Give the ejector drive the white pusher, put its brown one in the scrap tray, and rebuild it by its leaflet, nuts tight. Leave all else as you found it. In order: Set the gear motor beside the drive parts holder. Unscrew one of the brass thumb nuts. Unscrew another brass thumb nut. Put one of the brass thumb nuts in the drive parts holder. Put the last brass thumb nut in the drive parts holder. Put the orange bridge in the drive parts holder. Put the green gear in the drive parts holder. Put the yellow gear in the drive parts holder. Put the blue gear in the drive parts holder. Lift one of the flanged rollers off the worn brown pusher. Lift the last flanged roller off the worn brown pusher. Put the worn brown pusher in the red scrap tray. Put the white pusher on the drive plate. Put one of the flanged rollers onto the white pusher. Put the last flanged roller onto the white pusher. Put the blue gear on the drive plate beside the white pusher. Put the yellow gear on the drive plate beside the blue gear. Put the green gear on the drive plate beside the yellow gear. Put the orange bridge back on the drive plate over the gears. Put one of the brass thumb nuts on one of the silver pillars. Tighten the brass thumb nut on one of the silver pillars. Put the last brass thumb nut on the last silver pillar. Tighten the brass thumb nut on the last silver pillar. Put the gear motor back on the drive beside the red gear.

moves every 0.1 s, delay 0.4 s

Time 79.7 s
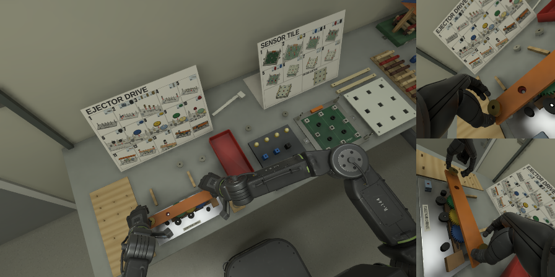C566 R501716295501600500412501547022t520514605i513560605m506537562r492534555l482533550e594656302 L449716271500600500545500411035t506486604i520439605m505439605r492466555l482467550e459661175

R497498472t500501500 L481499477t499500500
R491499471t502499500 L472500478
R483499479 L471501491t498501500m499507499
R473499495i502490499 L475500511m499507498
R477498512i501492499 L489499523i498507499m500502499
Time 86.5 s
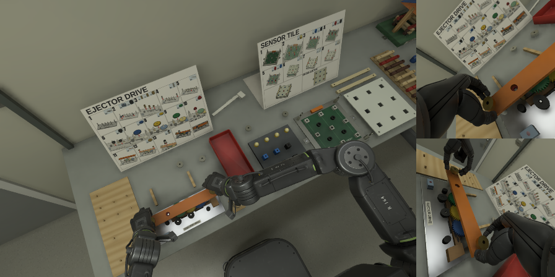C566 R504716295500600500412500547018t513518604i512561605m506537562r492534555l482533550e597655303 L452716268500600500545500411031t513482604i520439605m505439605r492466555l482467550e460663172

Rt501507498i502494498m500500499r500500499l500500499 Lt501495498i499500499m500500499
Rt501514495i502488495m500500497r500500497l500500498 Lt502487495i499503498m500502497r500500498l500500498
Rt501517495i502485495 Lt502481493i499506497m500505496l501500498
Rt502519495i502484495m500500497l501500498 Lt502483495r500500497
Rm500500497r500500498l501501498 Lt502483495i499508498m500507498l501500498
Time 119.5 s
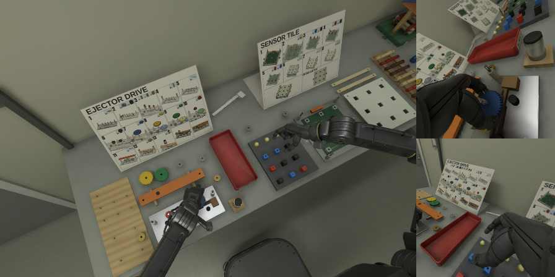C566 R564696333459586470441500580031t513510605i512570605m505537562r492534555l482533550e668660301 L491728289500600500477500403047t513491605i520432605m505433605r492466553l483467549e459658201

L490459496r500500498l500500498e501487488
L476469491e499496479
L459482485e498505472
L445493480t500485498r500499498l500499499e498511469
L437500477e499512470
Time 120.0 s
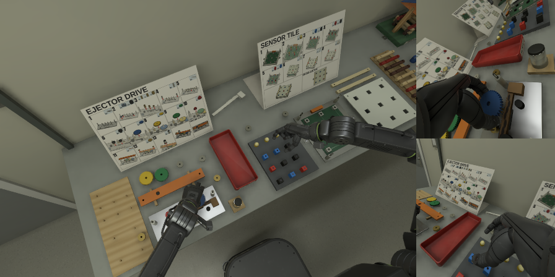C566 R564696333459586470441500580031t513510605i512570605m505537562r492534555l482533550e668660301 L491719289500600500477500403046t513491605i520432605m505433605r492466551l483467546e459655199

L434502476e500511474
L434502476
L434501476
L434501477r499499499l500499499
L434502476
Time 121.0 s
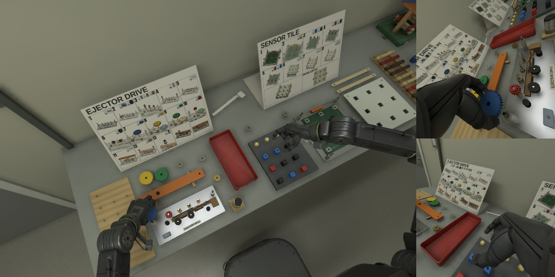C566 R564696333459586470441500580031t513510605i512570605m505537562r492534555l482533550e668660301 L445713273501600500477500403046t512491604i520433605m505433605r491465547l482466543e458661181

L487542495e498509515
L496537498
L500526499
hold
hold
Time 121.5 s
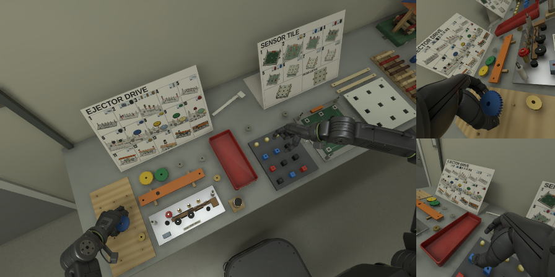C566 R564696333460587470441500580031t513510605i512570605m505537562r492534555l482533550e668660301 L425720267501600500477501403046t512491604i520433605m505433605r491465547l482465543e458663184

L502500500500500500500
hold
hold
hold
hold
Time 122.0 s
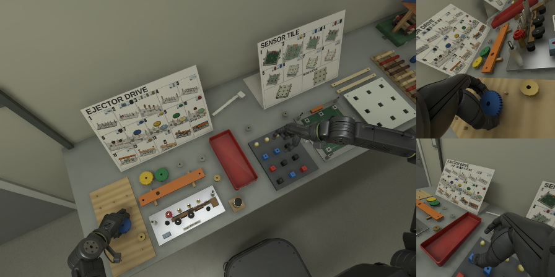C566 R564696333459586470441500580031t513510605i512570605m505537562r492534555l482533550e668660301 L424730266500600500477500403046t512491604i520433605m505433605r491465547l482465543e458665187

Lt501492500i500504500m500504500
L501500499t501500500i500500501m500501500
Lt500501500i500499500m500499500
Lt500501500i500498500m500498500
Lt500502500m500498500
Lt500503500i500497500m500497500
Lt500505500i500493500m500493500r500501503l500500502
Lt500503500l500501503
Lr500501506l501502503
Ll501501504
L501492500
L501480500t501500500r500500502l500500503
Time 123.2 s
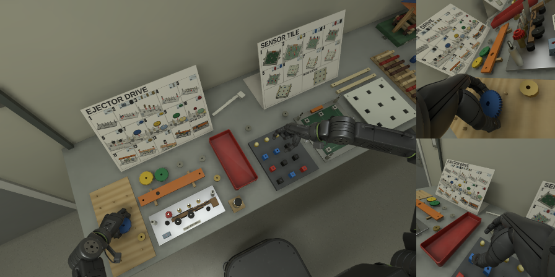C566 R564696333460586470441500580031t513510605i512570605m505537562r492534555l482533550e668660301 L424730266500600500477500403056t512496604i520428606m505428605r491465548l482465543e458665187

L504466500500501500500r500500502
L511456500500502501500
L524458502501506502500
L539470505503512504500
L553484507504518505500
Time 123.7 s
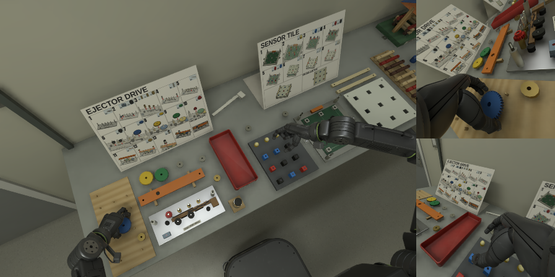C566 R564696333460586470441500580031t513510605i512570605m505537562r492534555l482533550e668660301 L424729267500600500477500403061t512498604i520424606m505424605r491466554l482467549e458665187

L563493509504522506500e502498489
L568496509504523506500e502497490
L571497510504523506500
L572498509505523506500
L572498509505523506500
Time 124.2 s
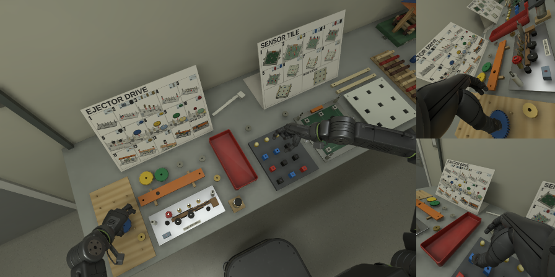C566 R564696333459586470441500580031t513510605i512570605m505537562r492534555l482533550e668660301 L434715268497600503467501406061t513497604i520424606m505424605r491466555l482467550e458662180

L570499509505523506500
L566499509504524506500
L558506508504521505500
L547516506503516504500e498497517
L533524503e498500514
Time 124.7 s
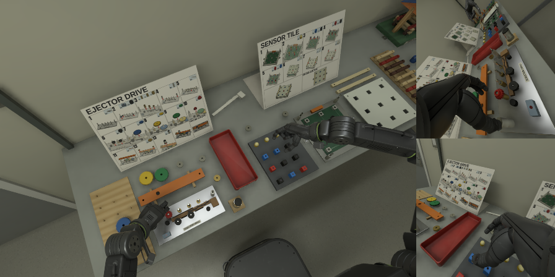C566 R564696333460586470441500580031t513510605i512570605m505537562r492534555l482533550e668660302 L461714272489599511439502421061t513497604i520424606m505424605r491466555l482467550e459662177

L519526501e499501512
L509521500500502500500
hold
L501505499
hold
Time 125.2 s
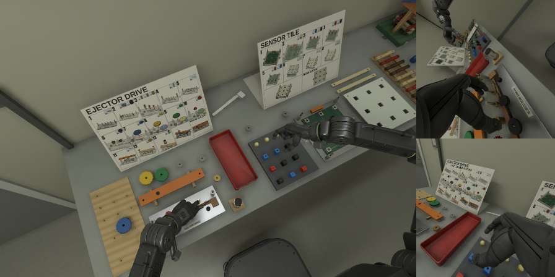C566 R564696333459586470441500580031t513510605i512570605m505537562r492534555l482533550e668660302 L483717275485597519421500439061t513497604i520424606m505424605r491466555l482467550e458661183

hold
hold
Lt500497500i500501500m500503500
Lt500491500i500507500m500508500
Lt500488500i500510500m500512500
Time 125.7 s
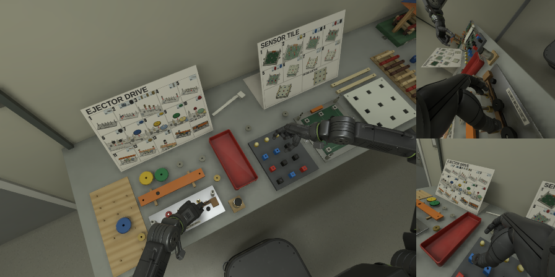C566 R564696333459586470441500580031t513510605i512570605m505537562r492534555l482533550e668660301 L485723275486597519420500440061t513497604i520424606m505424605r491466555l482467550e458661185

Lt500489500i500510500m500511500
Lt500496500i500504500m500505500
Lt500497500i500505500m500503500
Li500503500m500502500
Lt500493499i499505499m500505499r500500499l500500499
Lt500499500i500502500m500501500r500500501l501500500
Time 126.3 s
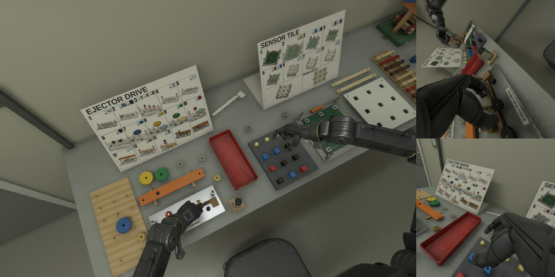C566 R564696333459586470441500580031t513510605i512570605m505537562r492534555l482533550e668660301 L485723275486597519420500440041t513487605i520433606m505435605r491466555l482467550e458661185

Li500500499m500499500
L501500499i500499500r500500501l500500501
L501507499
L502514499
L502516499
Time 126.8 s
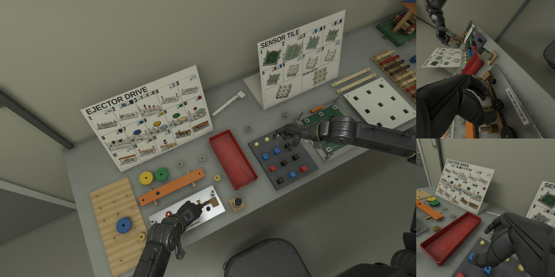C566 R564696333459586470441500580031t513510605i512570605m505537562r492534555l482533550e668660301 L485723275486597519420500440031t513482604i520438605m505439605r491466556l482467550e458661185

L501514499
L501509499
hold
hold
hold
Lt500497500i500502500m500502500
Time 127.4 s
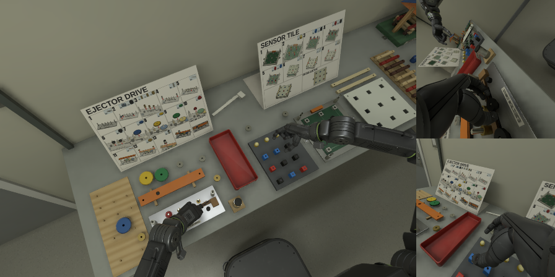C566 R564696333459586470441500580031t513510605i512570605m505537562r492534555l482533550e668660301 L485728275486597519420500440034t513484605i520437605m505438605r491466556l482467550e458663186

Lt500491500i500508500m500508500
Lt500488500i500511500m500512500
Lt500489500i500512500m500511500
Lt500497499i500499500m500499500r500500499
Lt501492497i499499499m500500498r500500498l501500498
L500500499t501488495i499501498m500501497r500500497
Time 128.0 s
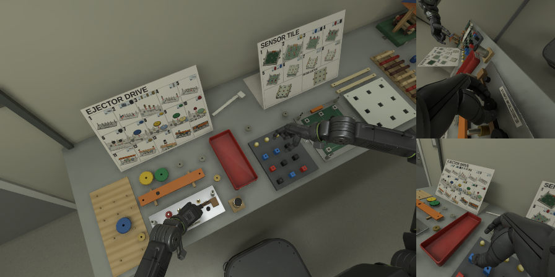C566 R564696333459586470441500580031t513510605i512570605m505537562r492534555l482533550e668660301 L485729275486597519420500440024t513479605i520442605m505442605r491466556l482467550e458663186

L500496500t501489496m500503498
L501491500t501488497i500506499m500506499r500500498l501500498
L501484500t500491498i500505499r500500498
L502478498t500490498i499506499r500500498l500500498
L505478491t500491498i499505499m500505498r500500498l500500498
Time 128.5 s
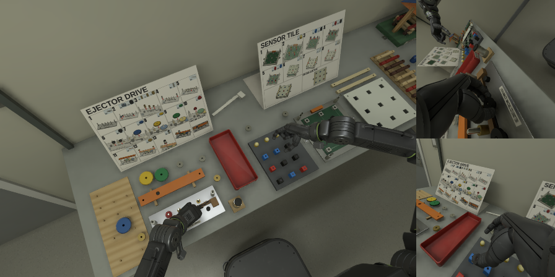C566 R564696333460586470441500580031t513510605i512570605m505537562r492534555l482533550e668660302 L485729275486597519420500440019t513476604i520444605m505444604r491466554l482467549e458663186

L509482484r500500498
L511499480i499504499r500500498l500500498
L511515481t501489497r500499498
L507523486r500499498l500499498
L504522493
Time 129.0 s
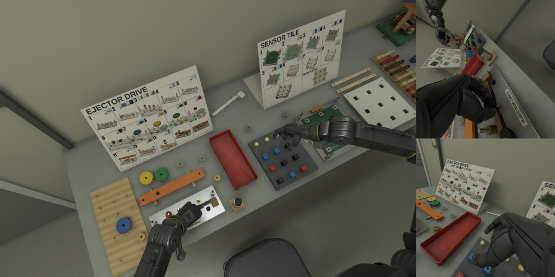C566 R564696333459586470441500580031t513510605i512570605m505537562r492534555l482533550e668660301 L486722274486597519420500440019t513476604i520445605m505445605r492466551l482467546e458662184

L502514497i500505498r500499499
Lr500499499l500499499
L501502499
hold
hold
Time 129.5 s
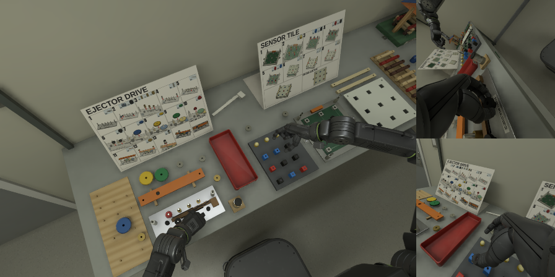C566 R564696333459586470441500580031t513510605i512570605m505537562r492534555l482533550e668660302 L488728269486597519420500440018t513476604i520445605m505445605r492466548l482466543e458664179

Lt501494499i499502500m500503499
Lt501500500i499500500m500501500
Lt500501500i500499500m500499500
Lt500501500i500498500m500498500
Lt500502500i501498500m500497500
Lt500503500i500497500m500497500
